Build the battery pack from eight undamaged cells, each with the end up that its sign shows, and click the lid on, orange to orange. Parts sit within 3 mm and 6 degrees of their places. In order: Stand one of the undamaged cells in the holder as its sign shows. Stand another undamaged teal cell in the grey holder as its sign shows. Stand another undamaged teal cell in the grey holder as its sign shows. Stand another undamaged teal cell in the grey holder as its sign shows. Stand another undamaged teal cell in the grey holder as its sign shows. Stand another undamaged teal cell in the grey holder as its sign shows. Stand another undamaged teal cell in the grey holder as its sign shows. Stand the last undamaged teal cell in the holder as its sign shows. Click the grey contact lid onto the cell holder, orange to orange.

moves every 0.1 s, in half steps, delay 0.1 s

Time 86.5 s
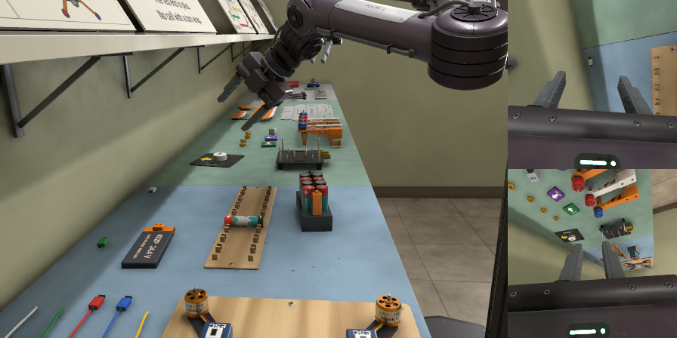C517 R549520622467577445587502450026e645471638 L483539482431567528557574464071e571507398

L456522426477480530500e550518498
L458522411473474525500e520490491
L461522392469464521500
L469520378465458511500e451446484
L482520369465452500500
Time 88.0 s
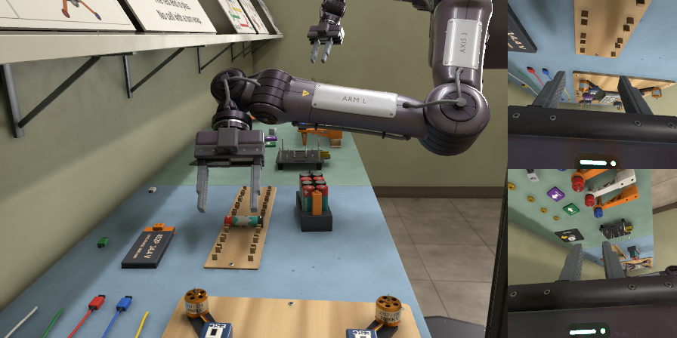C517 R550520622467577445587502450026e645471638 L482564409496575434600499493071e571532420

L391514513
L394522512
L415524509
L446520504
L472512499
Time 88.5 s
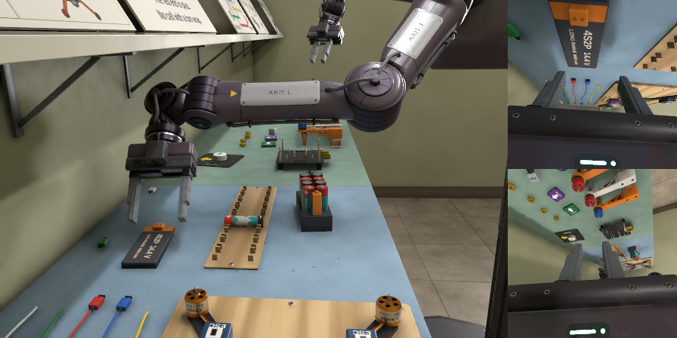C517 R549520622467577445587501450026e645471638 L454569413497575434600498493071e545523431

L491504499
hold
L503498499
hold
hold
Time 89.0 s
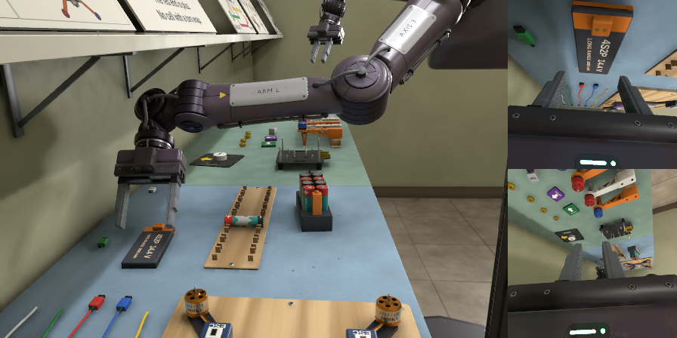C517 R550520622467577445587502450026e645471638 L450571413496575434600500493071e542522433

hold
L504496498
hold
hold
hold
L507514504
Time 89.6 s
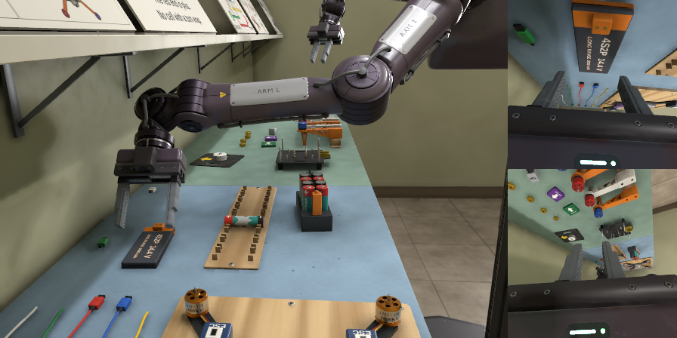C517 R550520622467577445587502450026e645471638 L451571413496575434600500493071e542522433

L510532506499498502500
L509538505
L503532502
L502520501500500500500
L503510499500500500473
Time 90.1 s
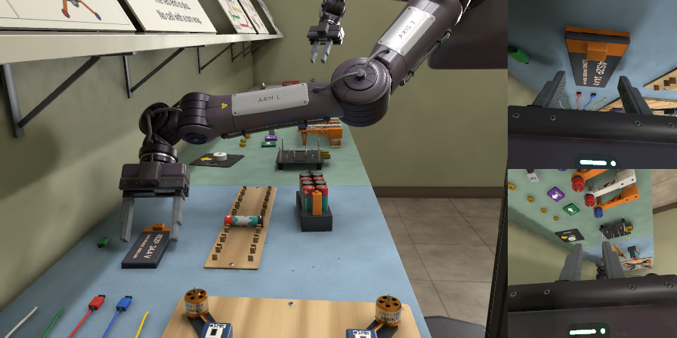C517 R550520622467577445587502450026e645471638 L451578414496575434600500494071e542523434

hold
hold
hold
hold
hold
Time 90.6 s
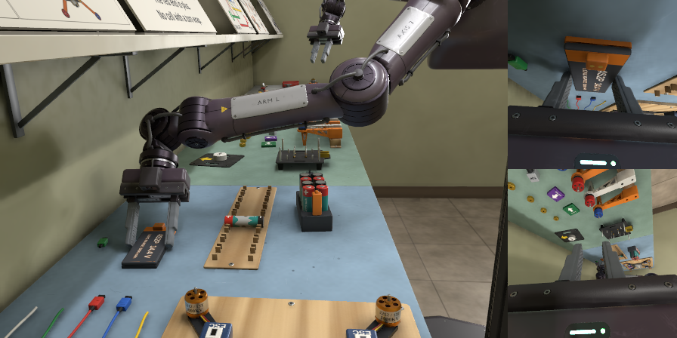C517 R550520622467577445587502450026e645471638 L451580414496575434600500494054e542523434

L503494499
L503476499
L506456499
L518442497
L535438496
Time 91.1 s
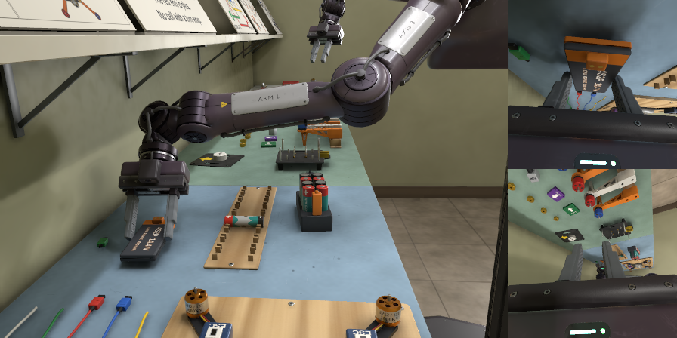C517 R549520622467577445587501450026e645471638 L451575414496575434600500494054e543523433

L565450493
L593466489
L607480486
L611490484
L613496485e592520465
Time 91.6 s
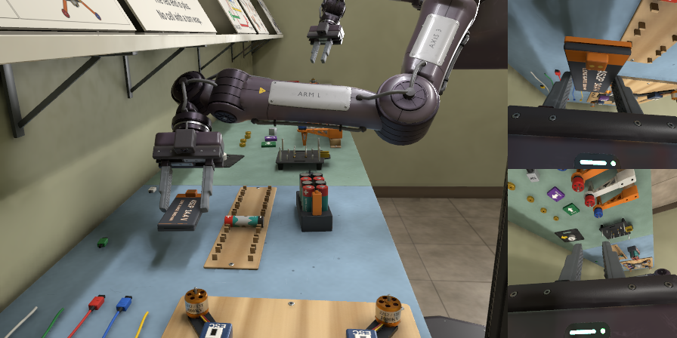C517 R550520622467576445587502450026e645471638 L470563411495575434600501493054e560530423

L595496486496502500500
L521484485478520510500
L441470485459538524500
L411468497456548522500
L416474514463548508500
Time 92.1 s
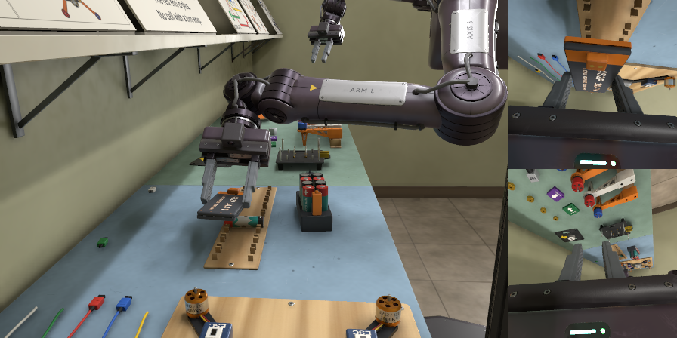C517 R550520622467576445587502450026e644471638 L481559408478561424597507478054e574523408

L426478525467548501500
L433478529471548498500
L446480530474546493500
L455482531475546487500
L459486533476546485500
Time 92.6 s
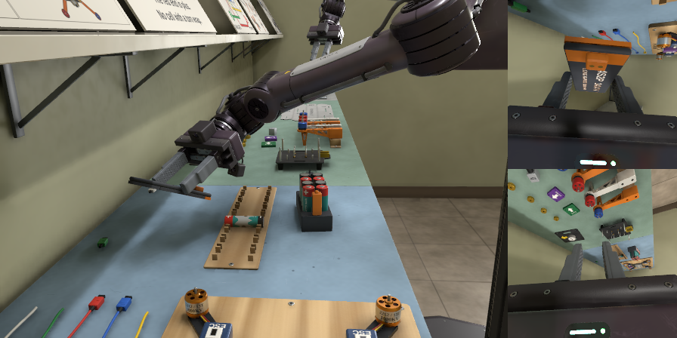C517 R549520622467577445587501450026e645471638 L461553414443537427577495437054e557498401

L466486540475558480500
L480488549473574472500
L505490550474582465500
L528494550479586461500e527384486
L554500545485586460500
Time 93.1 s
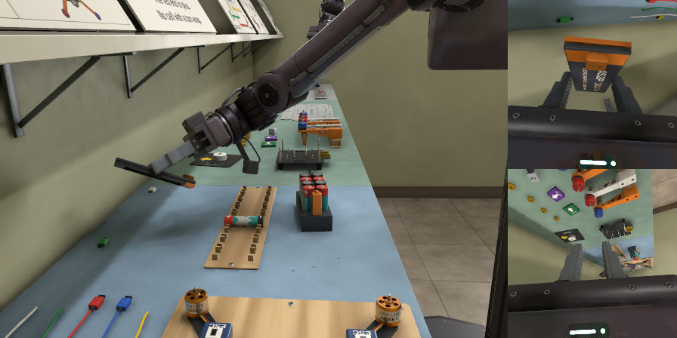C517 R549520622467577445587501450026e645471638 L453550425416539462524464410054e556476397

L574504540490586459500
L591508532496586457500
L606510525500586458500
L619512517506588459500
L625514511511588460500
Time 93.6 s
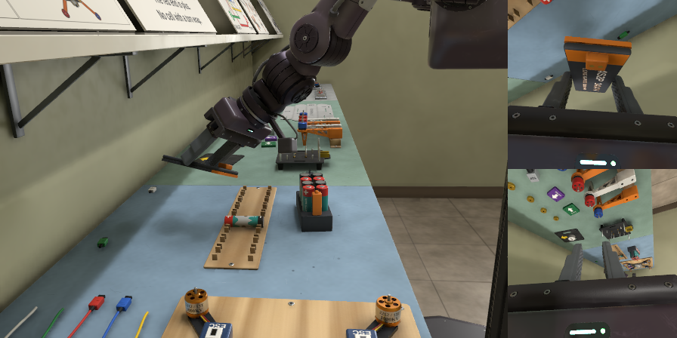C517 R550520622467577445587501450026e645471638 L474551434431569523440463429054e564442402

L624516504514588462500
L618518499517586464500
L593514498515568472500
L559510499511546481500
L532506501506524490500
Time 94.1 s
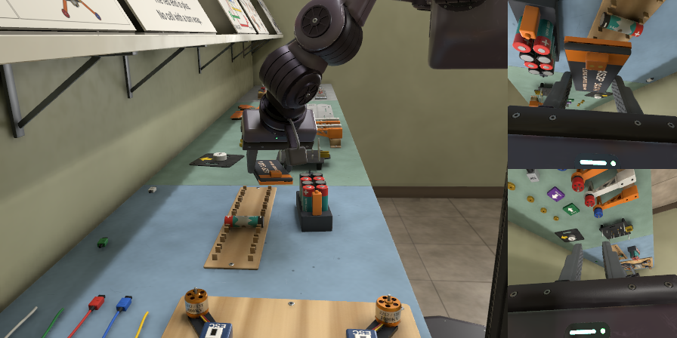C517 R549520622467577445587502450026e645471638 L504555435491577564400495491054e560438406

L513502501502508497500
hold
hold
hold
hold
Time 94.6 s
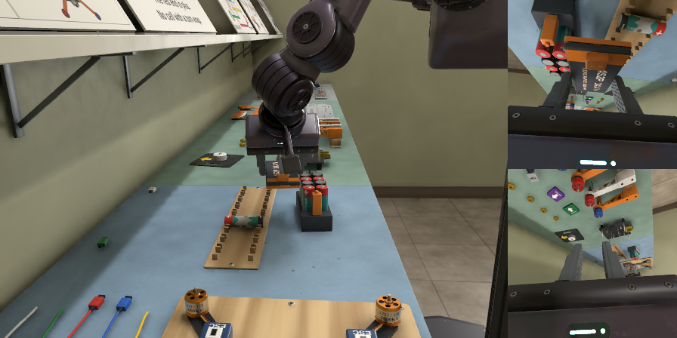C517 R550520622467577445587502450026e645471638 L508556435501575566400500502054e557440406

hold
L502500501
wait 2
L522498514
L544500527
L560504537
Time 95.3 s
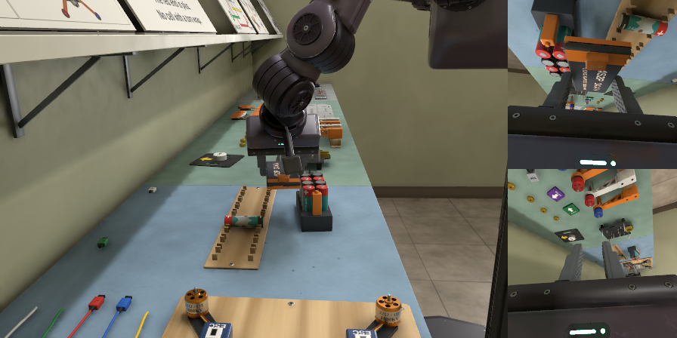C517 R549520622467577445587501450026e645471638 L509556436501575566400500502054e558440406

L563508539
L551510531
L533512518
L516514508
L506514501
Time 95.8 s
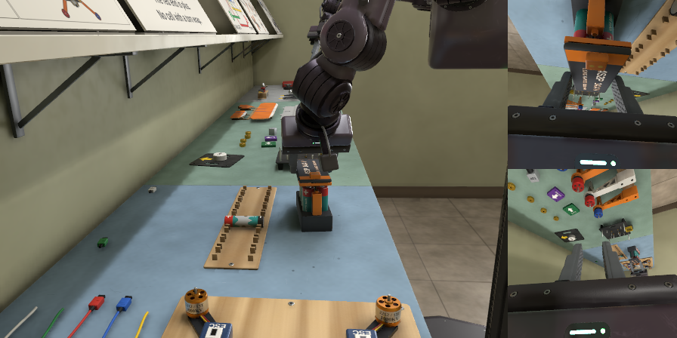C517 R550520622467576445587502450026e645471638 L522559445501575566400500502054e559436408

L503510499
L503508499
L503506499
L503506499
L503504499
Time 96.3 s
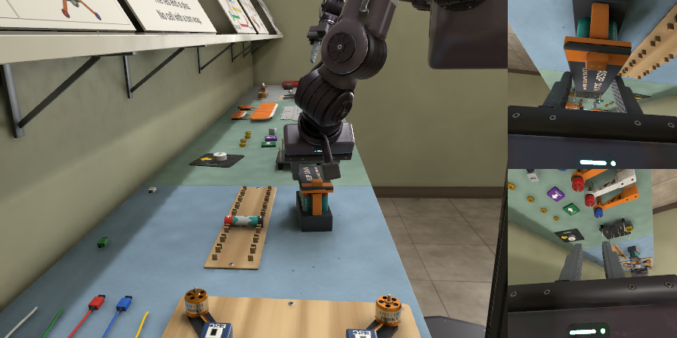C517 R549520622467577445587502450026e645471638 L523562445501575566400500502054e558438407

L503502499500500500500
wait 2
L503508499
L503514499
L503520499
L503524499
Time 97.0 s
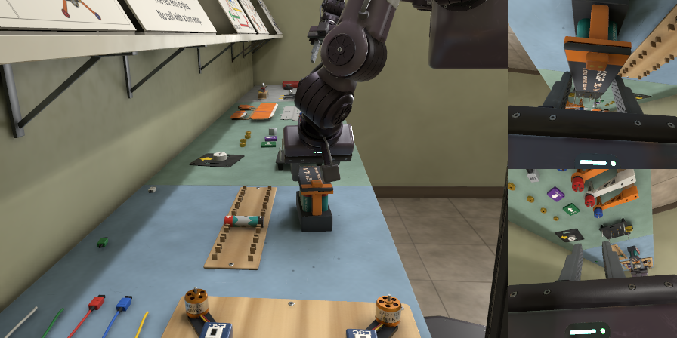C517 R550520622467576445587502450026e644471638 L523562445501574567400500502054e557439407

L503526499
L503530499
hold
hold
hold
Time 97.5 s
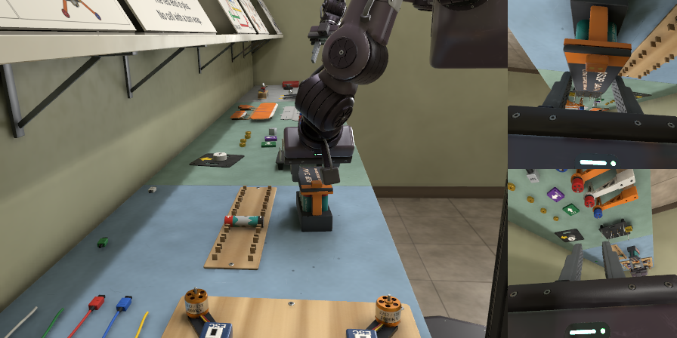C517 R550520622467576445587502450026e644471638 L523563445501573568400499503054e557440406

L503518499
L503510499
L503502499
L503494499
hold
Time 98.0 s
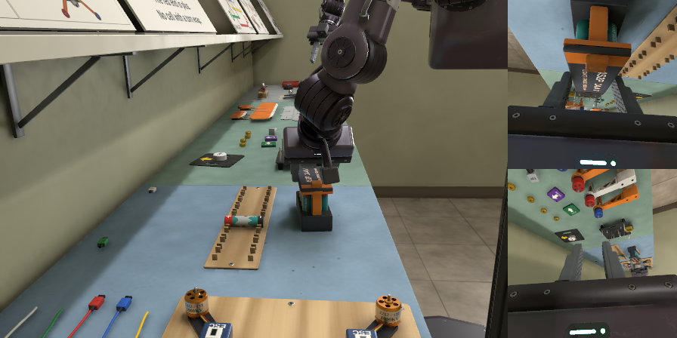C517 R549521622467577445587501450026e644471638 L523563445501574567400499503054e557439407

hold
hold
hold
L503498499
L503500499500500500517
hold
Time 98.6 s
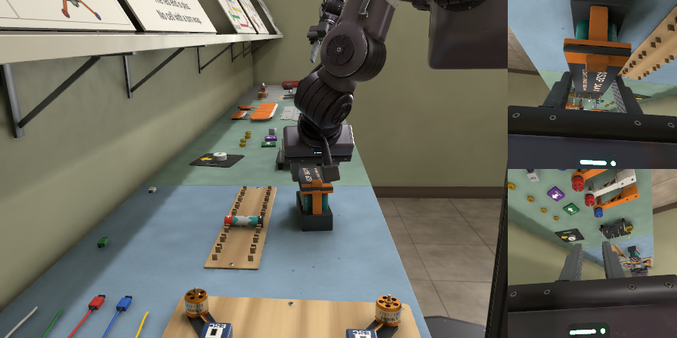C517 R549520622467577445587502450026e645471638 L523562445501575567400500502054e557439407

hold
hold
hold
hold
L503496499
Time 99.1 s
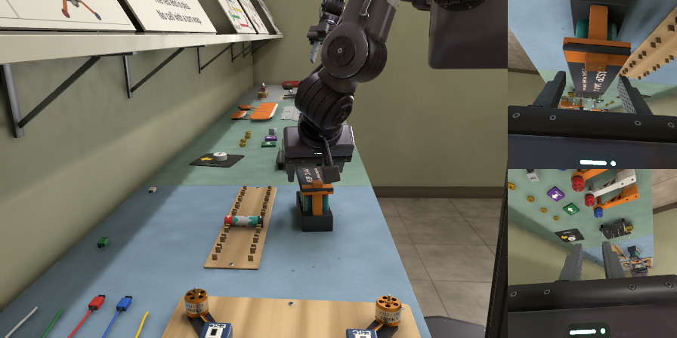C517 R549520622467577445587502450026e644471638 L523563445501574567400500502071e557439407

L503478499
L505458496
L512438477
L521426454
L526428434
